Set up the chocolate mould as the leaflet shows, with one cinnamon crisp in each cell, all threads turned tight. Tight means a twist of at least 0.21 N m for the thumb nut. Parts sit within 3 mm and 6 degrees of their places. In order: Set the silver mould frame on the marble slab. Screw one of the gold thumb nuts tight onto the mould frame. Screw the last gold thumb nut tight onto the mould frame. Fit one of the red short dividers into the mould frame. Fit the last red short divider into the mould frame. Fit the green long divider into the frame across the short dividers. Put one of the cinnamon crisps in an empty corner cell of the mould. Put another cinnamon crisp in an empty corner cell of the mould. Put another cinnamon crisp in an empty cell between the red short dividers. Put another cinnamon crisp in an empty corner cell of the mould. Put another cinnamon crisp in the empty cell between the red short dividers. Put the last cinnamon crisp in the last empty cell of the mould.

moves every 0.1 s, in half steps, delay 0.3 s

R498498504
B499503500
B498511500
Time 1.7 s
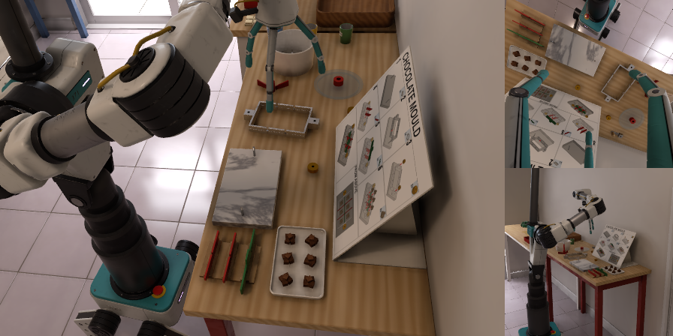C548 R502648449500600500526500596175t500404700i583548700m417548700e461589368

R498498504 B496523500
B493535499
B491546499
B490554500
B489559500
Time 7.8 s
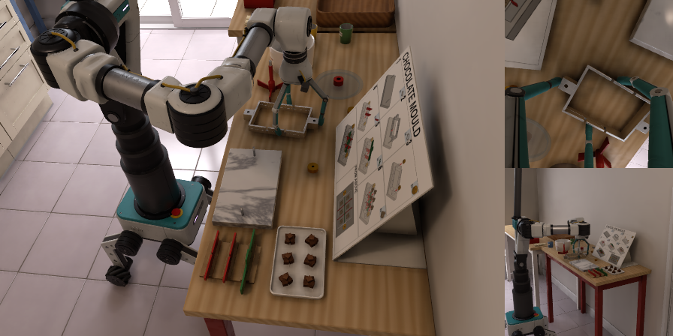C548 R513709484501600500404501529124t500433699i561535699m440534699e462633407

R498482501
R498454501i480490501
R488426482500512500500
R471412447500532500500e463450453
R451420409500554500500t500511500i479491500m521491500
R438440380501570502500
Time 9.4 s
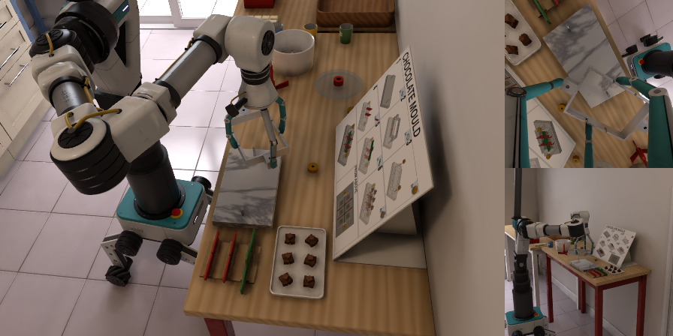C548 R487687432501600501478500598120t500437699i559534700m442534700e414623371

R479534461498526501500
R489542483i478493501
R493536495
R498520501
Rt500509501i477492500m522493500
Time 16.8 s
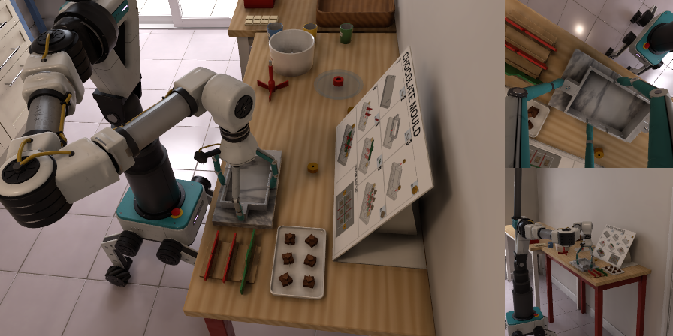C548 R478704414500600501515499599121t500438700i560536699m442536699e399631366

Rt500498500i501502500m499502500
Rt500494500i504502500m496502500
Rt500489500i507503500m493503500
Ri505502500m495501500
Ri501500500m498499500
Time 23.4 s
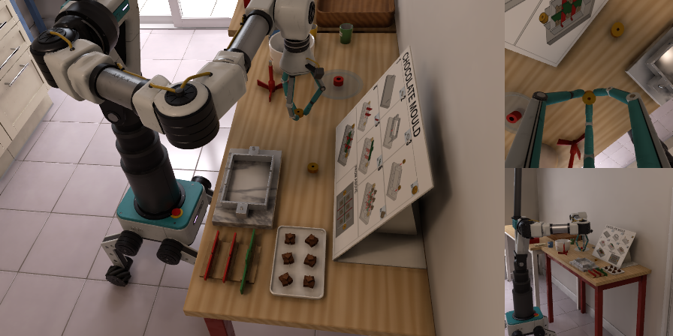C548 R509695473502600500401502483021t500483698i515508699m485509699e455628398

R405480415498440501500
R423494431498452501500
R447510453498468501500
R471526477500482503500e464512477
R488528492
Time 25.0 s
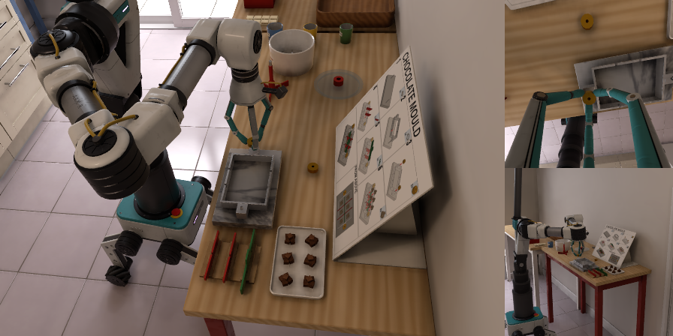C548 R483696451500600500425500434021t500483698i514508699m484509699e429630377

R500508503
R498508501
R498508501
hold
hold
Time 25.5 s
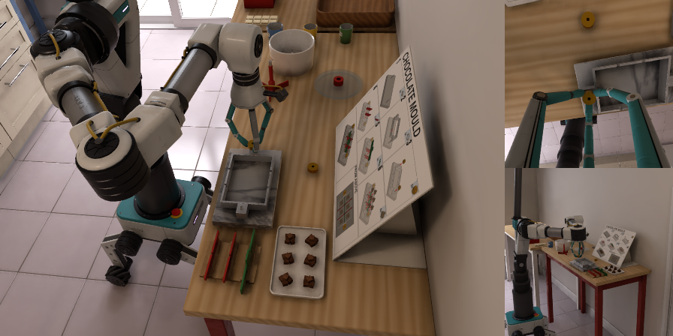C548 R483698451500600500425500434021t500483698i514508699m484509699e429631377

R498498501
hold
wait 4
R497498502499522498500
R497498502499548498500
R498498504500584500500
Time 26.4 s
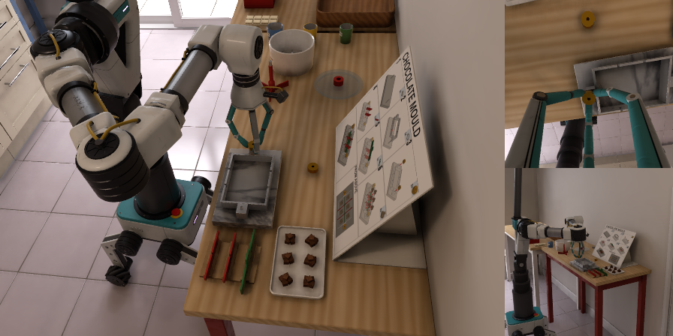C548 R483699451500600500425500434021t500483698i514508699m484509699e429631377

R500498503500610500500
R500498503500626500500e496496498
R498498504500634500500t500510497m517489493
R498498504500636500500
R500498503500636500500
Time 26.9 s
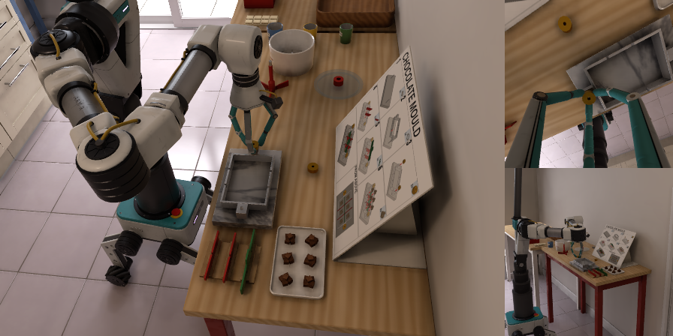C548 R483699451500600500403500477021t500483698i515508699m485509699e429631377

R500498503500636500500i482494494m516489493e496496498
R500498503500636500500
R500498503500636500500
R500498503500636500500e496496498
R500498503500636500500
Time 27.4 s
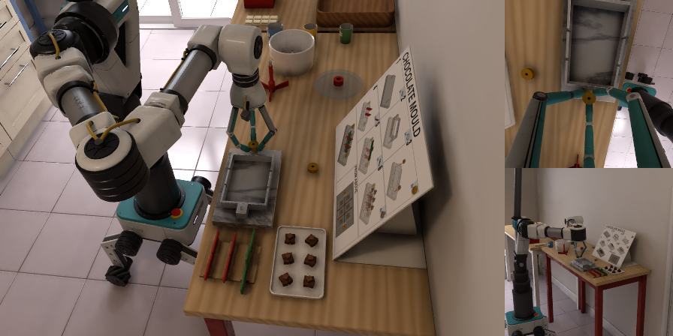C548 R483699450500600500427500569021t500483698i515508699m485509699e429630377

R500498503499638498500
R500498503499638498500i481495493m515488493
R500498503500636500500e497496500
R501498502500636500500
R501498502500636500500
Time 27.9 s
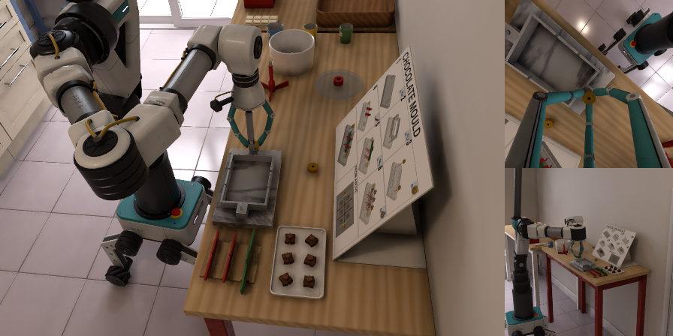C548 R483699451500600500519500598021t500483698i515508699m485509698e429630377

R501498502500636500500e492494496
R501498502499636498500
R501496502499638498500
R501498502499638498500
R500498500500636500500e495498497
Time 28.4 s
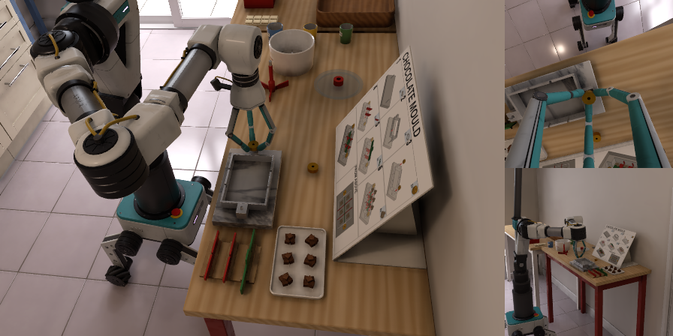C548 R483699451500600500592500538021t500483699i514508699m485508698e429628377

R500498500500636500500
R500496500500636500500
R500496500499636498500m517490494e491492495
R498496501499636498500
R498496501499634498500i483495495
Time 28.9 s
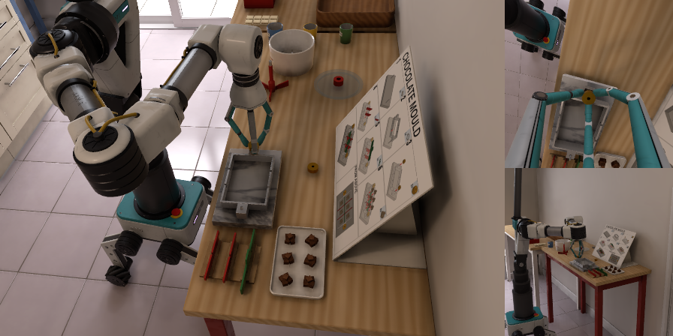C548 R483699451500600500582500443021t500482699i514508699m484508698e429628377

R498498501500616500500
R498498501500590500500
R498498501500554500500
R498498501499526498500
hold
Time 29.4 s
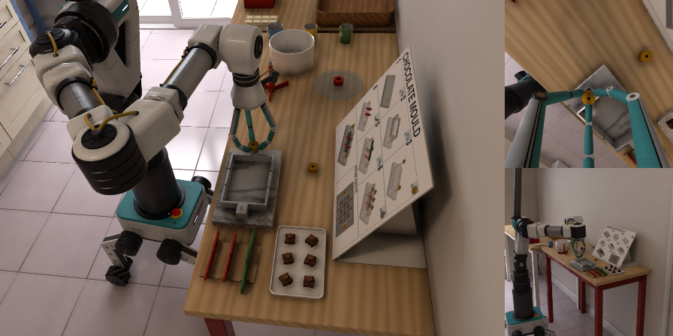C548 R483699451500600500503500400021t500482699i514508699m484508699e429627377

hold
R498496501500500500500
hold
hold
R497496502t500506498i491497497m509495497
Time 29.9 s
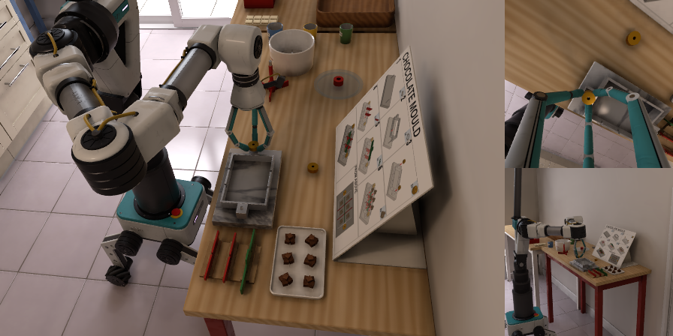C548 R483699451500600500486500401021t500482699i514508699m484508699e429627377

R494496502500498500500t500501500i500500501m500500501
R494494502500480500500t500499500i501501500m499500500
R496496501500454500500t500499500i501501500m498501500e496498498
R497496502500420500500t500498499i501501499m498501499
R500498503500392500500t500498500i501501499m497502500
R500496503500376500500t500498500e496500498
R498498504500370500500t500499500m499501500
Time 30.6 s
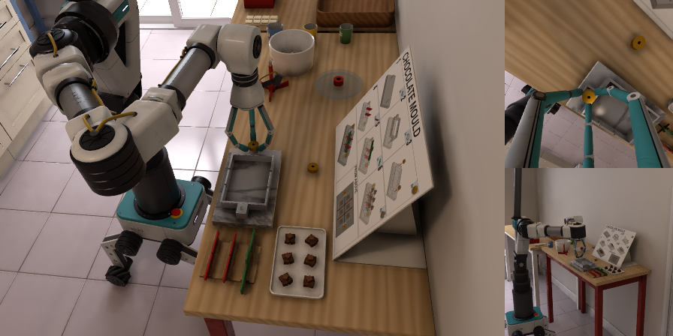C548 R483698450500600500508500400027t500480699i517509700m482509699e428627377

R498498504500368500500t500501500
R498498504500366500500t500501500i501501500
R500498503500366500500t500500501i502501500
R498498501500366500500t500499500e495504497
R498498501499366498500t500499500
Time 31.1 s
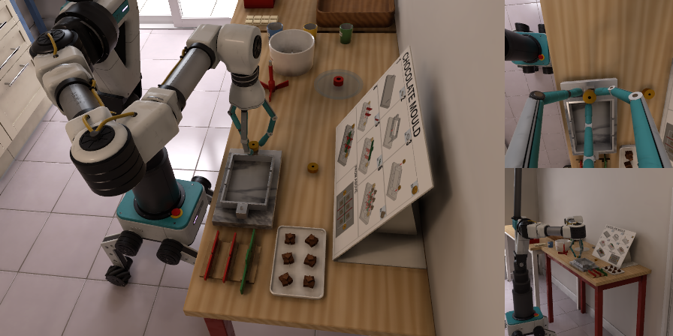C548 R483698451500600500585500447030t500479699i518510699m481510699e429628377

R500498503499366498500t500499500i501501500m499501500
R500498503498368501500m499501501
R498498504498368501500e499504498
R500498503500368500500t500499500
R497498502500366500500
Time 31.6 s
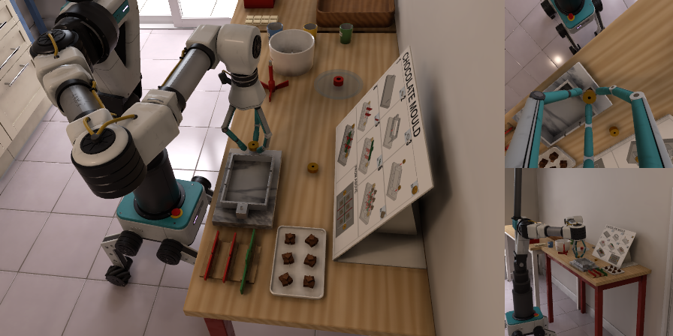C548 R483698450500600500591500541033t500478699i520512699m480511699e429629377

R498498501500366500500
R500498503500366500500e496502498
R500498503500366500500
R498496504500366500500
R497498502499366498500
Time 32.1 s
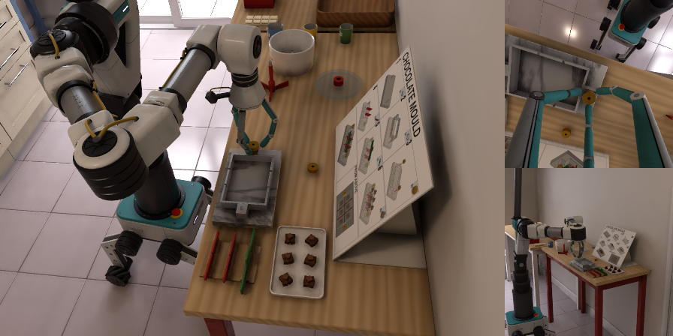C548 R483698451500600500517500599034t500477699i520512699m480511700e429630377

R498498501499366498500e496504498
R498498501499366498500
R500496503500368500500
R498498504498368501500
R500498503498368501500e499504498
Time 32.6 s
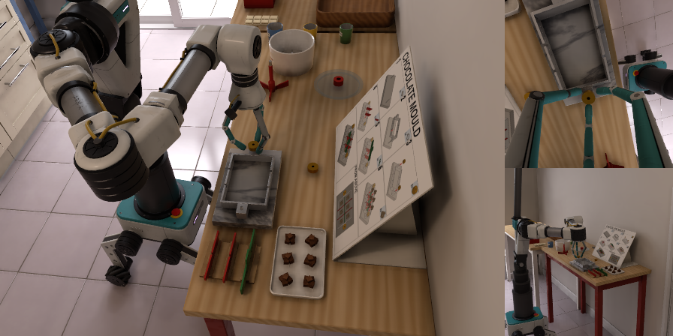C548 R483698450500600500428500569034t500477699i520512699m480511700e429630377

R500498503500366500500
R498498501500366500500
R497498502500366500500e491502495
R497498502500370500500t500502501i498499501m503499500
R498498504500388500500t500504501i497498501m505498500
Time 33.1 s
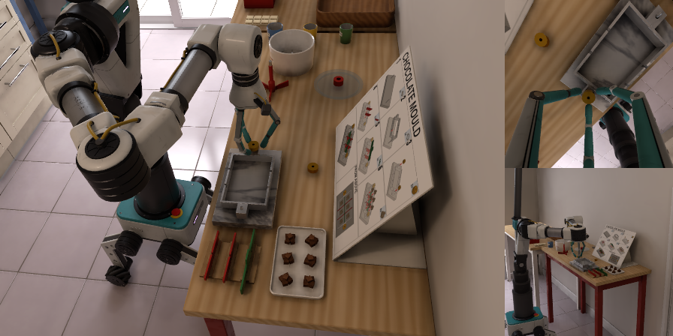C548 R483698451500600500402500479034t500477699i520512699m480511700e429631377

R500498503500416500500t500505500i496498500m505497500
R500498503500468500500t500502499i498499499m502499499
R498498501500520500500t500507498i493496498m507496498
R498498501500572500500t500510497i488493496m513493496
R498496501500606500500t500507498i492496498m508495498e495494497
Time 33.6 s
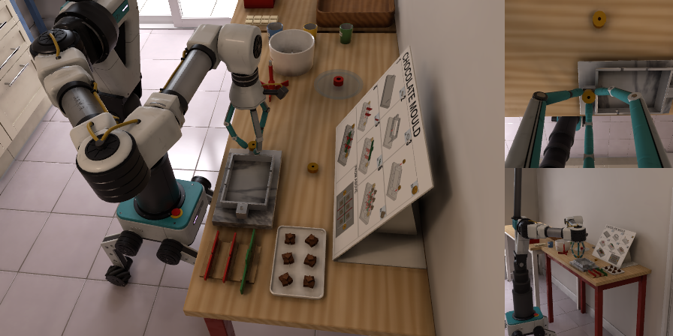C548 R483698451500600500440500420026t500481700i517510699m483509700e429632377

R498496501499624498500t500508498i491496497m508494497
R498496501499630498500t500510497i489495496m510494496
R498496501499632498500t500511497i488494496m512493495
R498496501500634500500t500512496i486493495m514492494e496496498
R498496501500634500500t500513496i485492495m516491494
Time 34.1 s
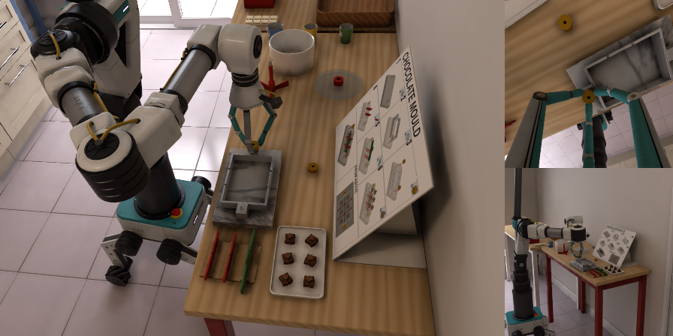C548 R483698451500600500403500477022t500482699i515508699m485508699e429631377

R498496501500634500500t500514495i484491494m517490493
R497496500500634500500e493494498
R497496500500634500500
R496496501500634500500t500513496
R496496501500634500500
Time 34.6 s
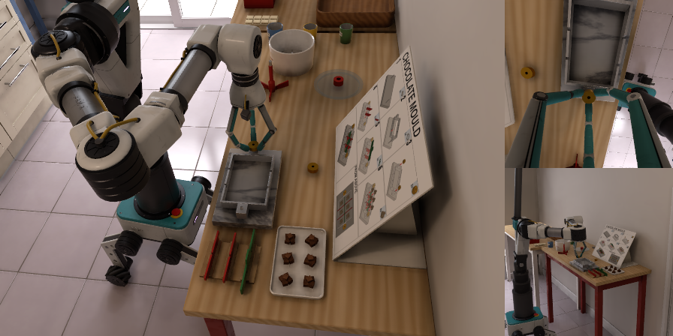C548 R483699451500600500427500568021t500483699i515509699m485508699e429631377

R496496501500634500500e496494498
R497496502500634500500
R497496502498632501500
R497496502500632500500
R497496502500634500500e496494498
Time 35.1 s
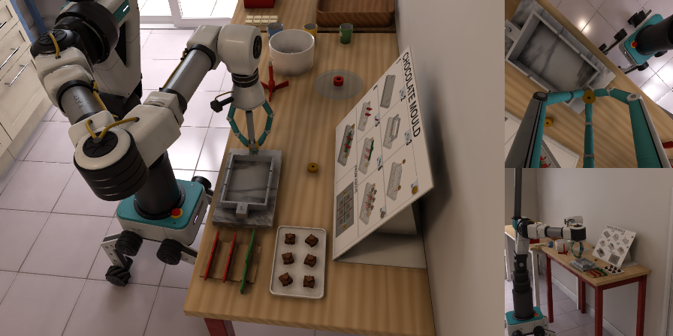C548 R483699451501600500516500599021t500483699i515509699m485508699e429630377

R497496502500634500500
R497496502500634500500
R497496502500634500500
R497496502500634500500e496494498
R497496502500634500500t500510497i486491495m514491495
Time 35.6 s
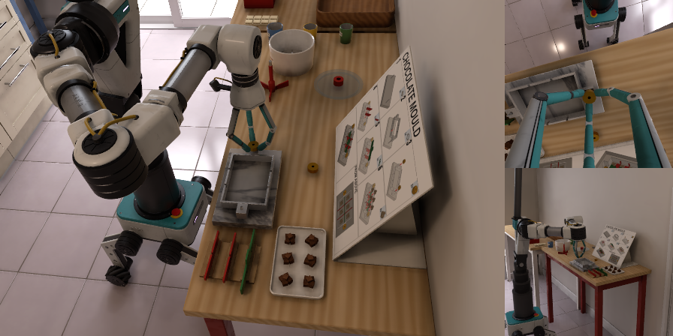C548 R483699450500600500590500543021t500483699i515509699m486509699e429629377

R498496504500632500500t500511497i484490494m515490494
R498496504500632500500t500510497i485491494m513491494
R498496504500634500500t500508498i488493496m511492496e496494498
R498496504500634500500
R498496504500634500500
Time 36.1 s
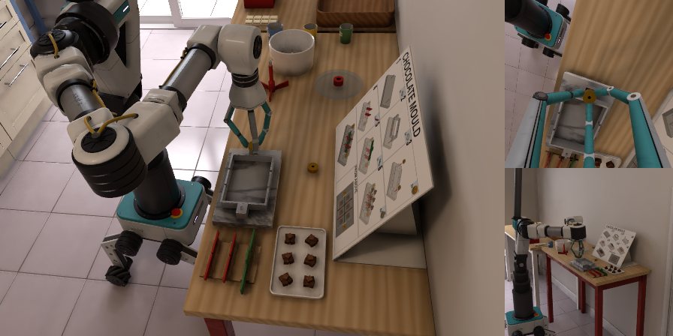C548 R483699450500600500586500449021t500483699i515509699m486509699e429628377

R500496503499630498500
R498496501499612498500
R498496501499588498500e496496498
R498496501500554500500
hold
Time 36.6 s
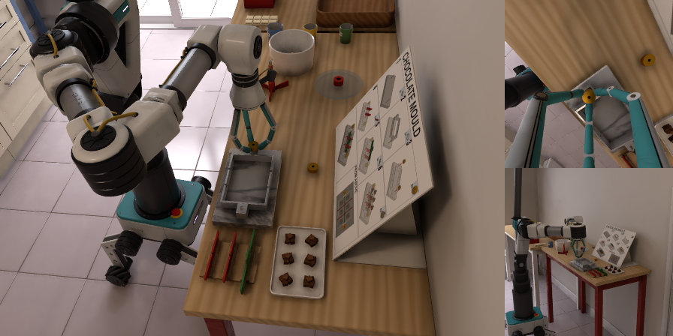C548 R483699451500600500509500400022t500483699i516509699m486509699e429627377

hold
hold
R500496503
Ri487495495m510493496
Rt500505499i493497498m505497498
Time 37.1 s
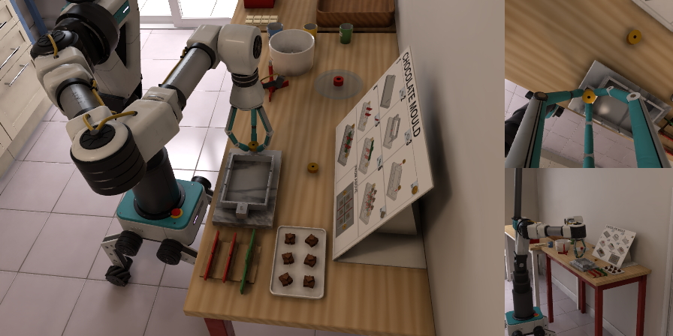C548 R483699451500600500486500401022t500482699i516508699m486508699e429627377

Rt500499500i500499500m501500500
R500496503500490500500i501500500m500501500
R500498503500470500500t500498500i502501500m499501500
R500498503500438500500t500498500i502501500m499501500
R497498502500406500500t500497500i503501500m498501500e492502496
R497498502500382500500
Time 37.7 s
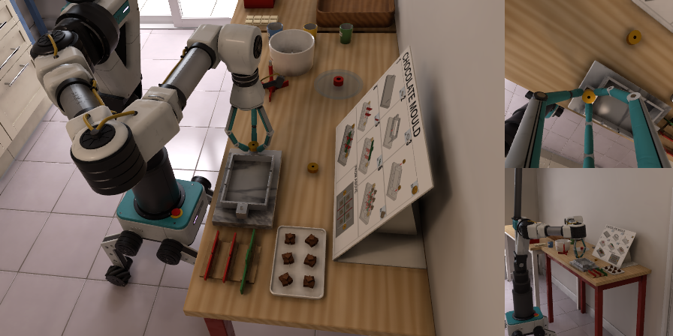C548 R483698451500600500489500401025t500481700i517509699m484509700e429627377

R497498502500372500500i502501500m497501500
R500498503500368500500t500499500i501501500m498501500
R500498503500366500500e499508498
R500498503500366500500i500501500
R497498502500366500500
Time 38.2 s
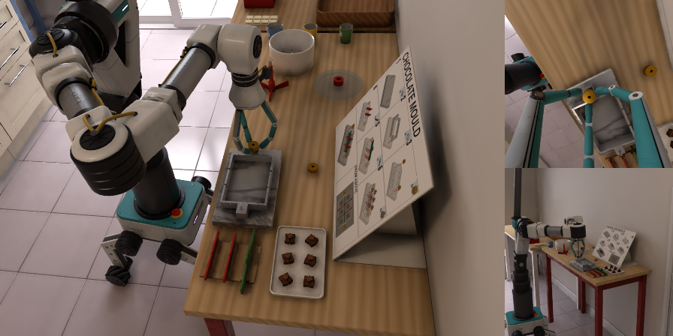C548 R483698451500600500558500419032t500477700i520510699m481511700e429628377

R498498501500366500500e496504498
R498498501500366500500
R500498503500366500500
R500498503500368500500e496502498
R500498503500368500500
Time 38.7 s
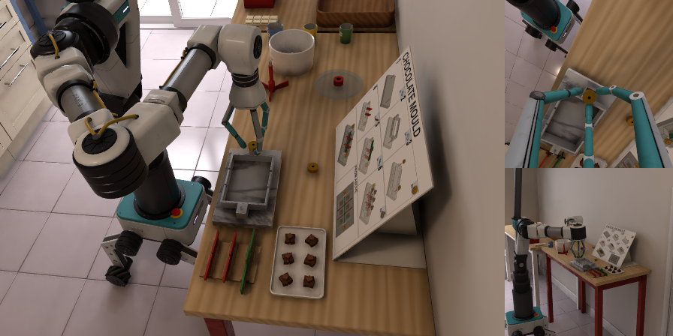C548 R483699450500600500600500503033t500477700i520511699m480511700e429629377

R500496503499366498500
R498496504499366498500
R498498504500366500500e495502497
R497498502500366500500
R498498501498366501500
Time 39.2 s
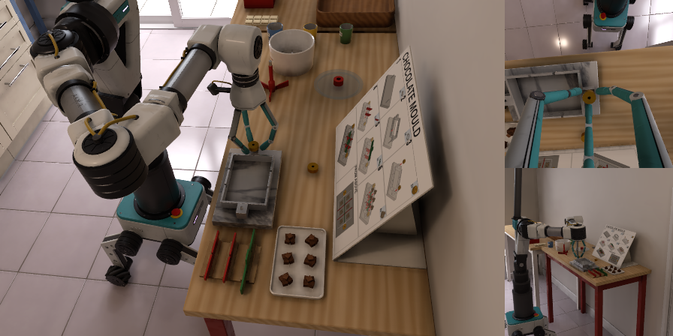C548 R483699450500600500553500585033t500477700i520511699m480511700e429629377

R498498501500366500500
R500498503500366500500
R498498504500366500500e496504498
R498496504499368498500
R500496503499368498500
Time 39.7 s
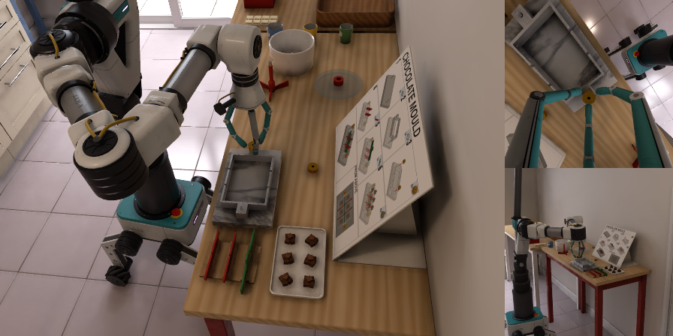C548 R483699451500600500459500591033t500477700i520511699m480511700e429631377

R498498501500366500500
R498498501500366500500e495504497
R498498501500366500500
R498498504500366500500
R498498504500366500500e496502498
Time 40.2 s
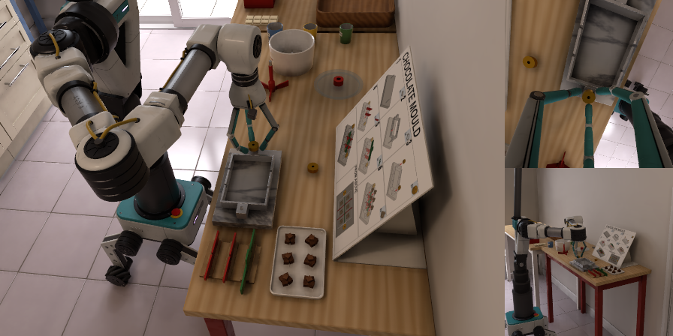C548 R483698451500600500402500518033t500477700i520511699m480511700e429631377

R498498504500378500500t500505500i496498500m505497500
R498498501499400498500
R498498501t500505500i496498500
R498498501500494500500t500502499i497498499m504498499
R500498503500546500500t500507498i493495498m509496497
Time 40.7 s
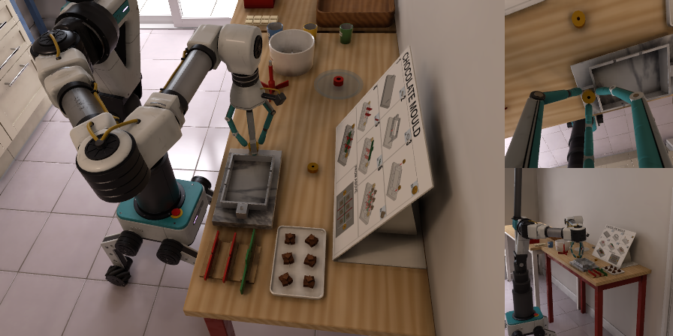C548 R483698451500600500428500430028t500479700i518511699m482510700e429631377

R500498503500590500500t500510497i489493496m513493495
R500498503500616500500t500510497i489494496e496496498
R498498501500630500500m511491495
R498496501500632500500i489494496
R498496501500634500500i488494496m511490495
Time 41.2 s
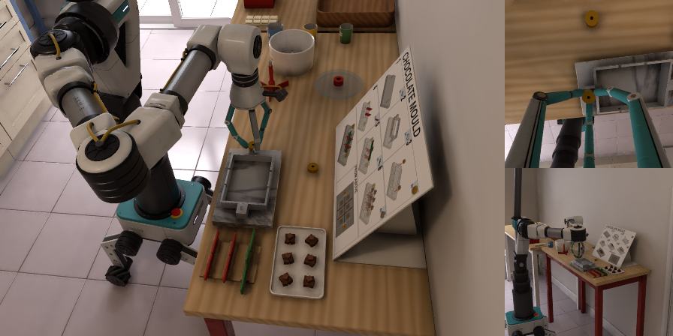C548 R483699451500600500418500442022t500482699i515509699m486510699e429632377

R498496501500634500500t500510497e497494500
R498498501500634500500m512490495
R498496501500634500500i489493496
R498496501500634500500
R498496501500634500500t500511496i488492495m513489494e498496501
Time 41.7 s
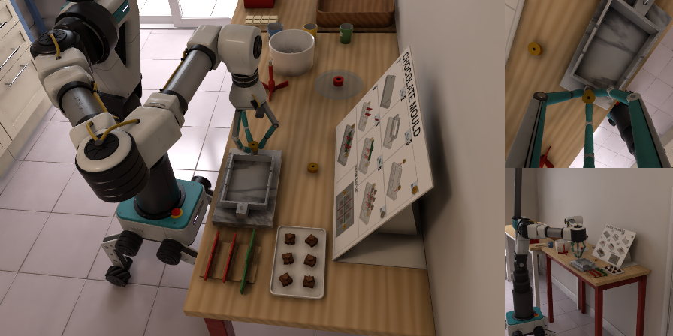C548 R483699451500600500406500535022t500483699i514509699m485509699e429631377

R498496501498634501500t500512496i486491495m515488494
R498496501498632501500i485491494m516487493
R498496501500632500500e497496500
R497496502500634500500m515487493
R497496502499634498500
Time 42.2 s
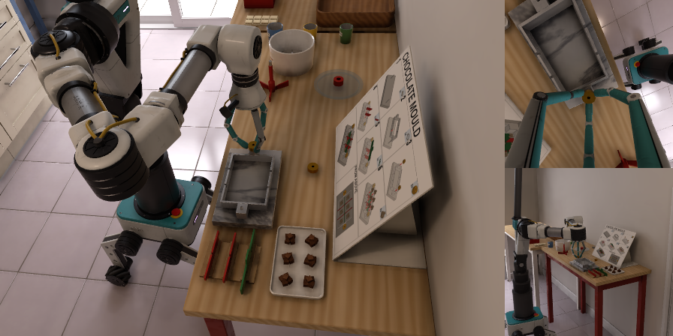C548 R483699451500600500476500597021t500483699i514509699m485509699e429630377

R497496502500634500500e497496500
R498496501500634500500
R498496501500634500500
R497496502500634500500e492490496
R497496502500634500500
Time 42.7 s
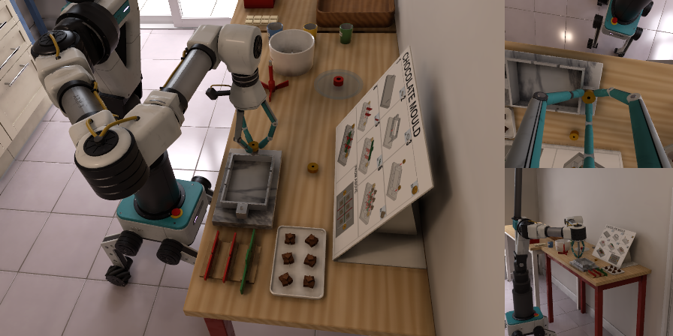C548 R483699451500600500567500574021t500483699i514509699m485509699e429629377

R497496502500634500500
R497496502500632500500
R497496502500632500500
R497496502500634500500e496494498
R497496502500634500500
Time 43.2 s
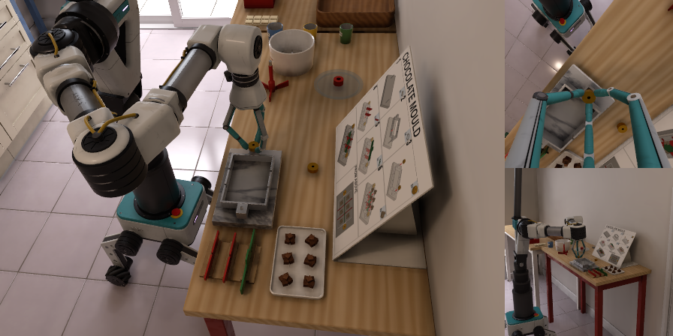C548 R483699451500600500599500486021t500483699i514509699m485509699e429628377

R497496502500634500500
R497496502500634500500
R497496502499622498500
R498496504499600498500e496492498
R498496504500570500500i486491494m513487494
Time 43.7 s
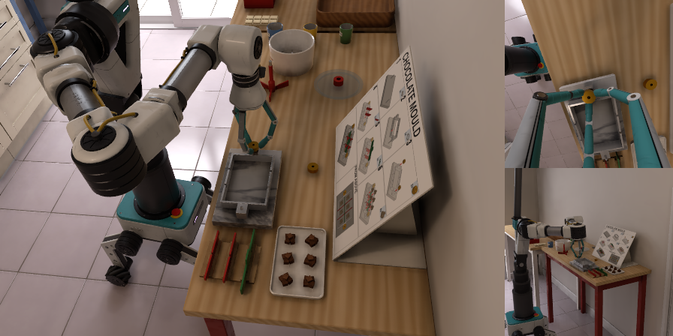C548 R483699450500600500544500410021t500483699i515509699m486509699e429627377

R498496504500538500500
hold
hold
hold
hold
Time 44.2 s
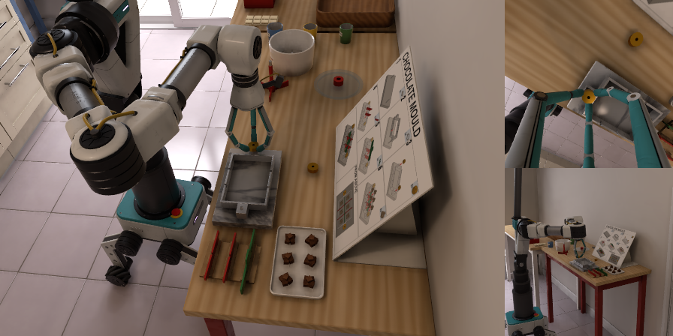C548 R483699450500600500487500401021t500483699i515509699m485508699e429626377

R498496504500502500500t500506498i493495497m507493497
R498496504500498500500t500499500i500500501m500500501
R498496504500480500500i501500500m499500500
R498498504500454500500t500498500i501501500m499500500
R500498503500420500500t500498500i501500499m498500499
R500498503500394500500t500497500i502500499m498501499
R500498503500376500500t500498500
